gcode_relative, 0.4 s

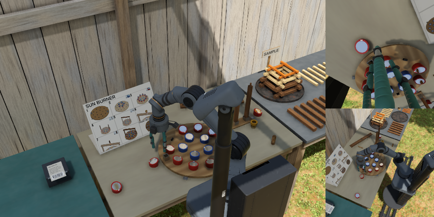R 566 87 81, 0 0 -100, 100 6 0, 64. Base. Camera -670 672 1409, 71 -35 -62, -47 -88 -4

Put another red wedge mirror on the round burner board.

G91 G1 X-28.1 Y55.2 Z-12.5 A-0.2 B-0.1 C10.0 S67.1
